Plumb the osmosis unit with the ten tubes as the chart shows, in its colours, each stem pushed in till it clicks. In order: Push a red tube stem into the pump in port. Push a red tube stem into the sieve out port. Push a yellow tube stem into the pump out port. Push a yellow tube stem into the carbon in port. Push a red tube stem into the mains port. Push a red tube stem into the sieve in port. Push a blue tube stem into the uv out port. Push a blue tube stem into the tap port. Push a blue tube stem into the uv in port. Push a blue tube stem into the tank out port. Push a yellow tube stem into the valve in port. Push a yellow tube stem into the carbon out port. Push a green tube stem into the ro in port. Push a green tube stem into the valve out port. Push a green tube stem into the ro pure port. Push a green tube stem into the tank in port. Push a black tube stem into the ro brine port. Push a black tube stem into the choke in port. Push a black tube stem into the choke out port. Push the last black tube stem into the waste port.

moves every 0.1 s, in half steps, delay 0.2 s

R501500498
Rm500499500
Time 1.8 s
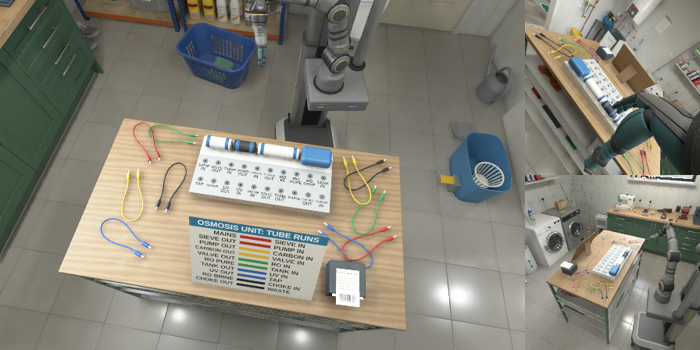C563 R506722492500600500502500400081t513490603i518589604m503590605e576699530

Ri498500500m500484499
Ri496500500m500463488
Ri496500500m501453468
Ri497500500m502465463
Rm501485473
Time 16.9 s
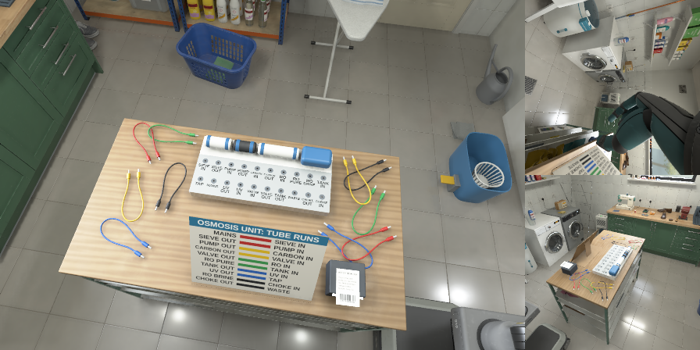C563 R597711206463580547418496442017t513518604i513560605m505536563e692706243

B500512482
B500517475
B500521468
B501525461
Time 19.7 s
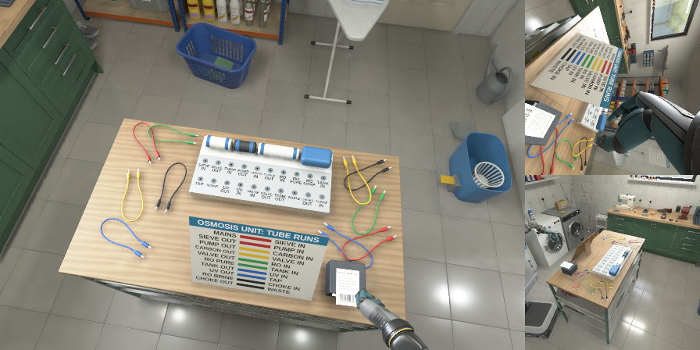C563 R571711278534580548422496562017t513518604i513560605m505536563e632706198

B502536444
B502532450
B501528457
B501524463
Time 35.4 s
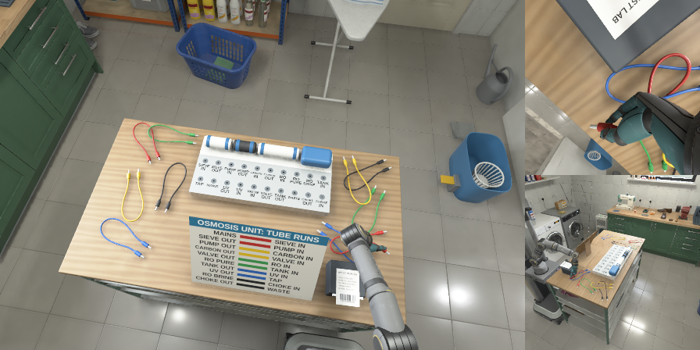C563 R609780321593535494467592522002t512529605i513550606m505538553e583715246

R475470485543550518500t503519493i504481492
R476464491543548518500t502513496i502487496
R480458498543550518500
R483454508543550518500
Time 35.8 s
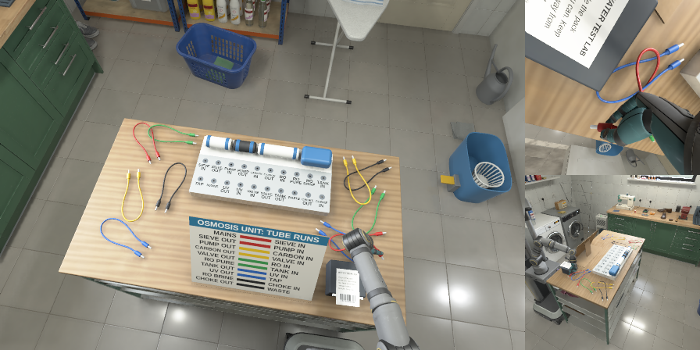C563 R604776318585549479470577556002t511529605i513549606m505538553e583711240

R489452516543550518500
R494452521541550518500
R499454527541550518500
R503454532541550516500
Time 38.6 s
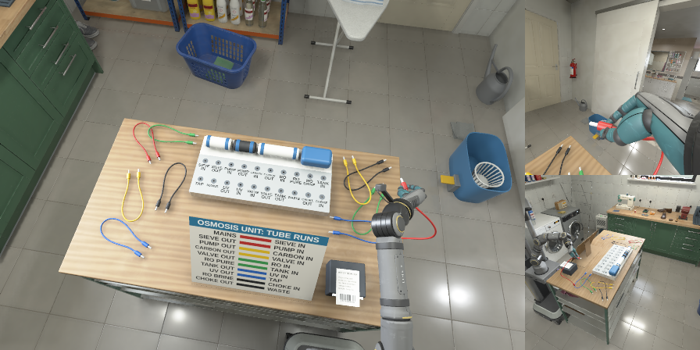C563 R610711351511567574598480504002t513529605i513549606m505538553e580710238

R511422476560518521500
R509428476551514517500t502525489
R508438477540510513500
R506458485525506507500
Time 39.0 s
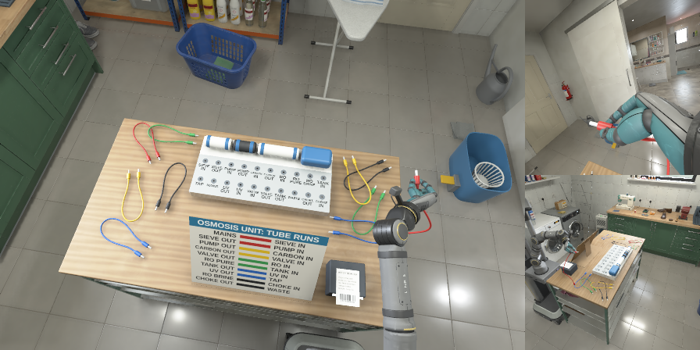C563 R612696348514537592599494487002t513529605i513549606m505538553e580708232

R504480493t501519493i503481492
Rt501513496i503487495
Ri499486495
Rt505513496
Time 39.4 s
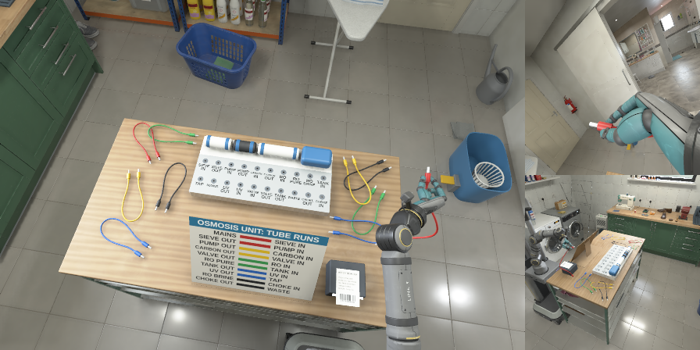C563 R613689345516524596599501483001t511530605i520548606m505538553e580708231

Ri498487495
hold
hold
R501500502
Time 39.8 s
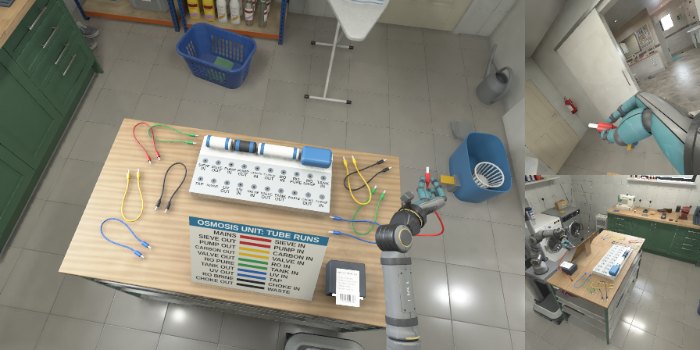C563 R613689345516524596599501483003t512529605i513550606m505538553e580708231

hold
hold
R502500501
hold
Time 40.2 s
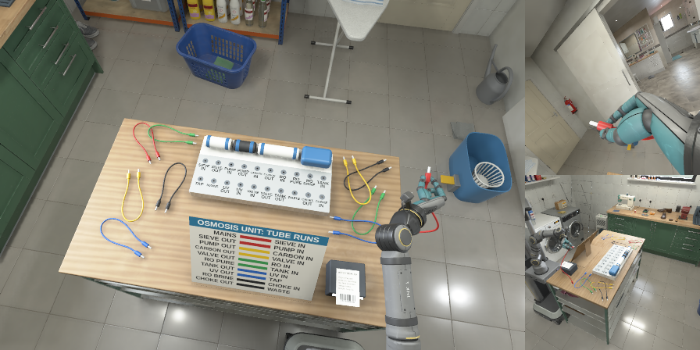C563 R613689345516524596599501483003t513529605i513550606m505538553e580708231

hold
R504486495t501514495
R505472489
R505472489
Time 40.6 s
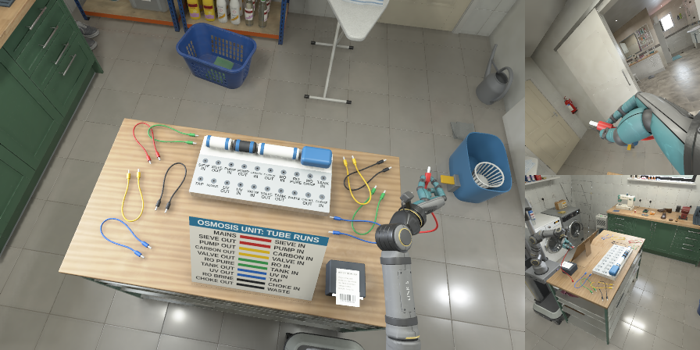C563 R613689345516524596599501483003t513529605i513550606m505538553e580708231

hold
hold
hold
hold
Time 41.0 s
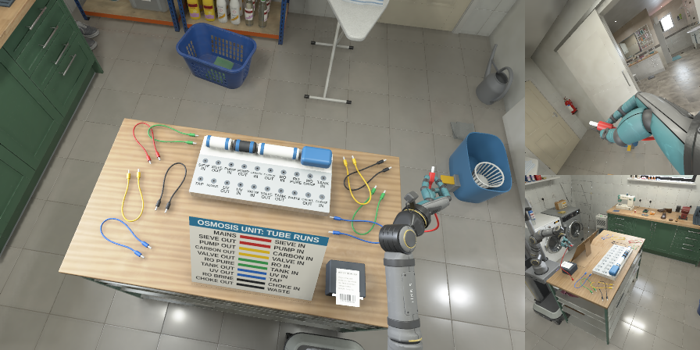C563 R613685344516524596599501483003t512529605i513550606m505538553e580708231

Rt500514496
hold
hold
hold
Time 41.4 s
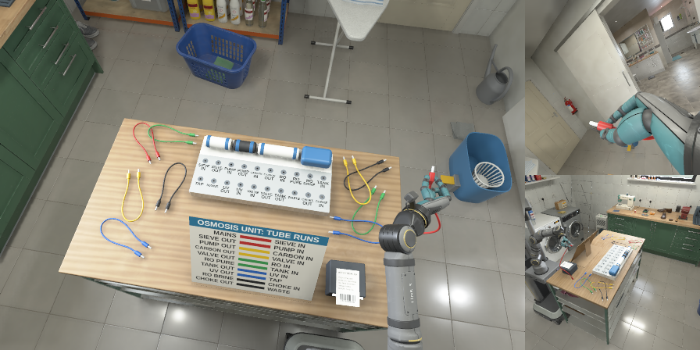C563 R613685344516524596599501483003t512529605i513550606m505538553e580708231

hold
hold
hold
hold
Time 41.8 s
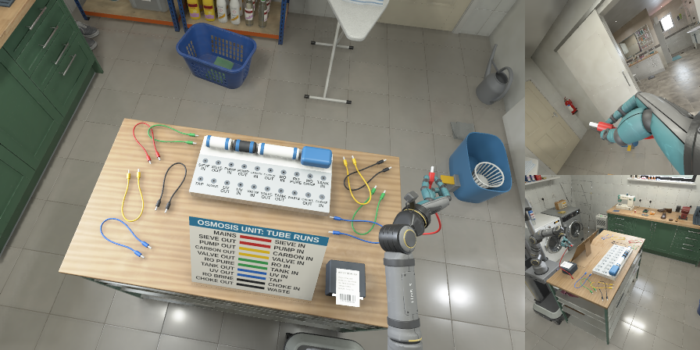C563 R613685344516524596599501483003t511529605i513550606m505538553e580708231

hold
hold
hold
hold
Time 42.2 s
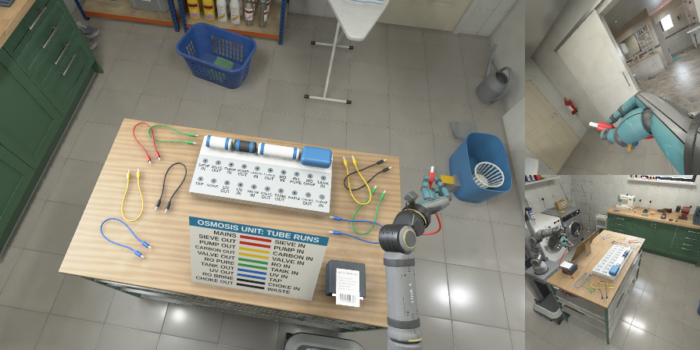C563 R613685344516524596599501483003t511529605i513550606m505538553e580708231

hold
hold
hold
hold
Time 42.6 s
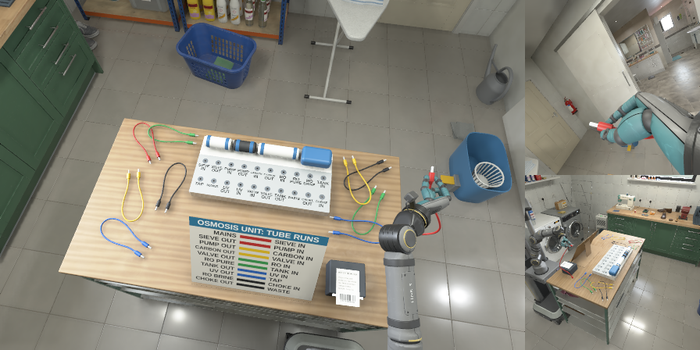C563 R613685344516524596599501483003t511529605i513550606m505538553e580708231

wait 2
R500500500
R485504494
R470508487
R461508483
R465508484
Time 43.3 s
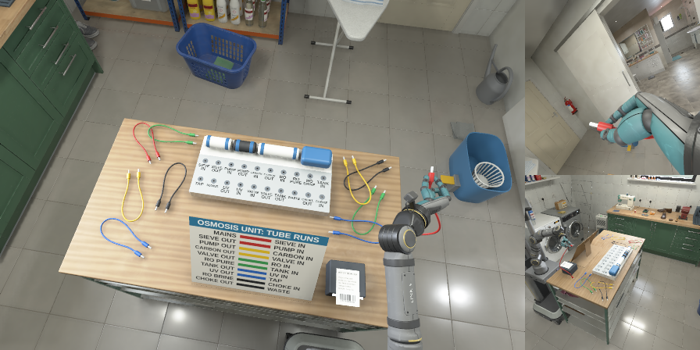C563 R612686343516524596599501483003t511529605i513550606m505538553e580707230

R478504490
hold
hold
hold
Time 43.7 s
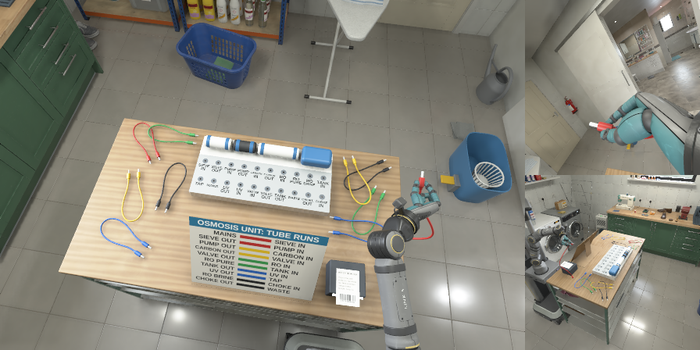C563 R606687341516524596599501483003t511529605i513550606m505538553e580706227

hold
B498497500
B491489500
R504500499 B482476499
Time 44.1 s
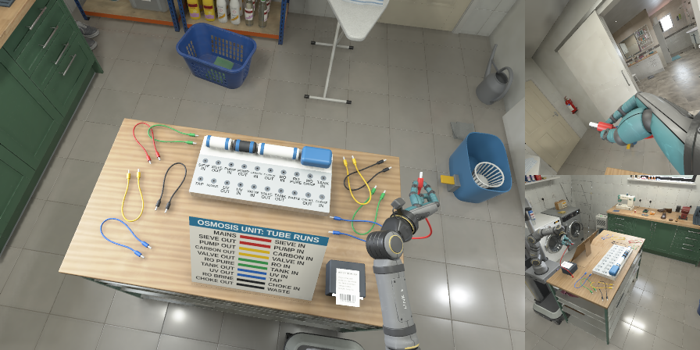C563 R606687341516524596599501483003t511529605i513550606m505538553e580706227

B473464499
B466455498
B463451499
B463451499
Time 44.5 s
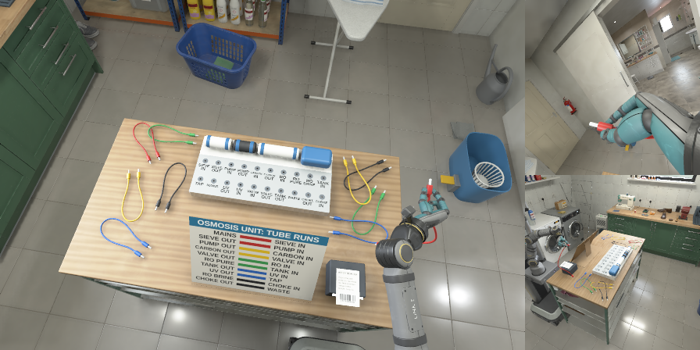C563 R615687332517524596598501483003t511529605i513550606m505538553e592706216

B467456499
B473464498
B481475499
hold
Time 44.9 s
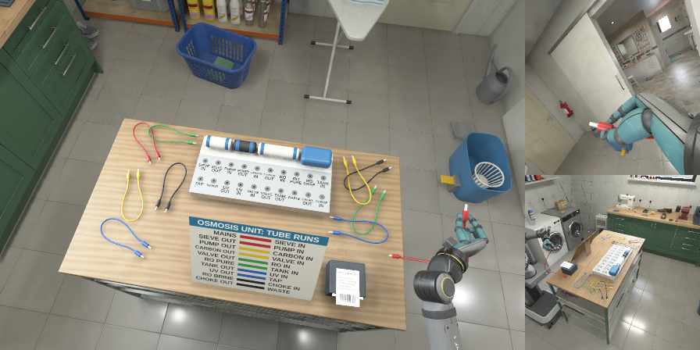C563 R632687314517524596598501482003t511529605i513550606m505538553e607706200

B498495504
B501494509
B501489517
B500484525
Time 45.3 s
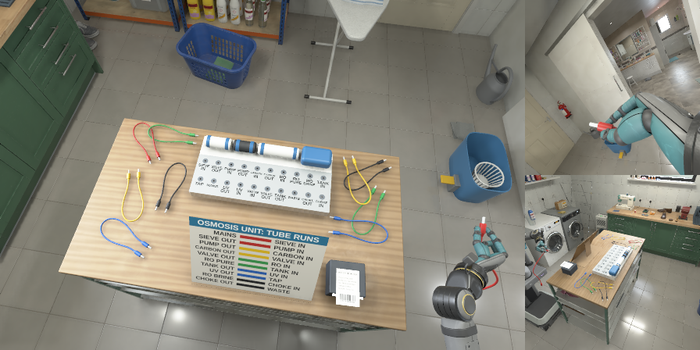C563 R635687311516524596599500483003t511529605i513550606m505538553e610706197

B500479532
B501473539
B502469546
B502464553
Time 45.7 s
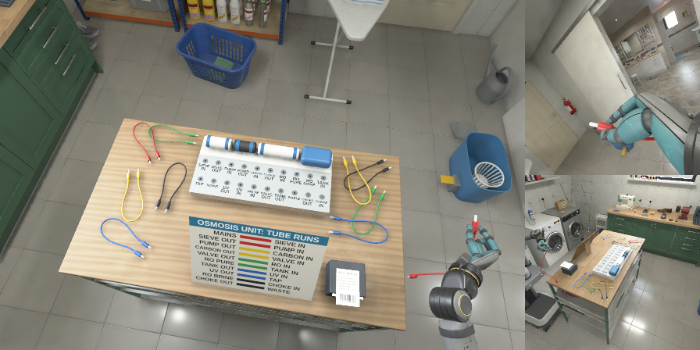C563 R632687311510524597599501490003t511529605i513550606m505538553e615706196

B502461559
B502457565
B503453570
B503449574
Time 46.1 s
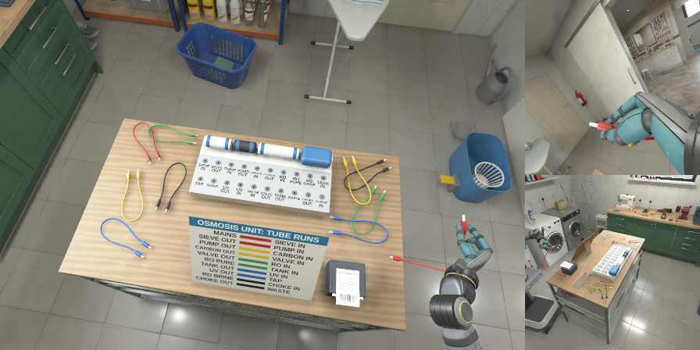C563 R624687311495524597600501505003t511529605i513550606m505538553e626706195

B504447579
B504445583
B505443586
B505440588
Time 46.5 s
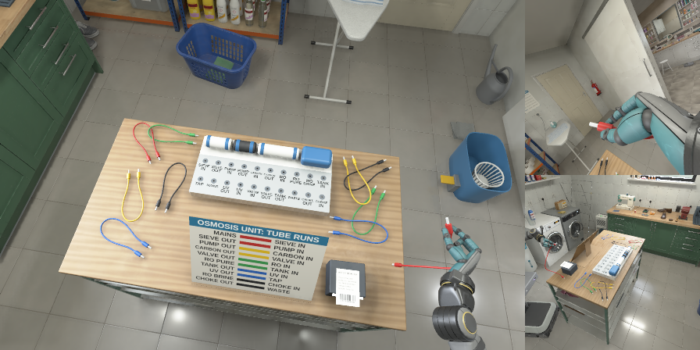C563 R614687309475524594597501525003t511529605i513550606m505538553e640706196

B505439591
B505438592
B505438593
B505438593
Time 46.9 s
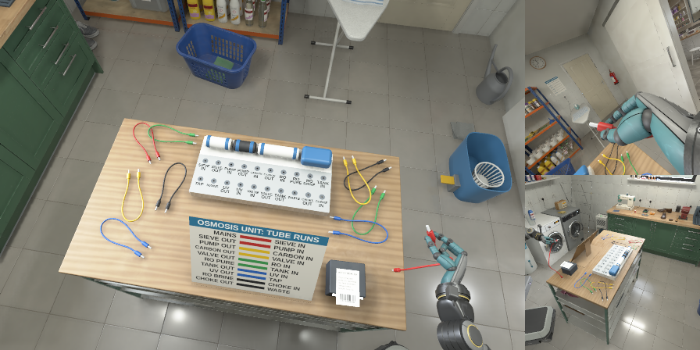C563 R603687304453524585588501548003t511529605i513550606m505538553e656706200

B505438593
B505439591
B505440590
B505442587
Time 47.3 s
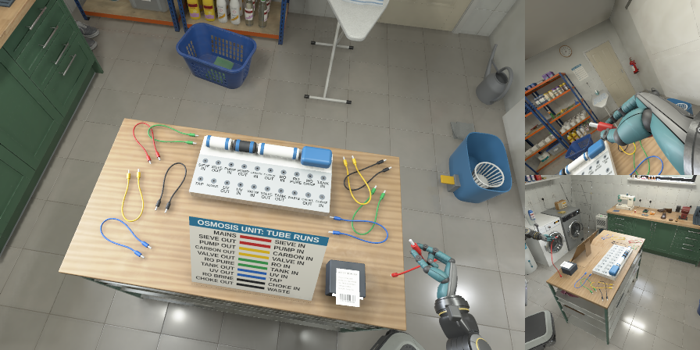C563 R592687296433524570572501569003t511529605i513550606m505538553e670706209

B505443585
B504446581
B504449577
B503452572
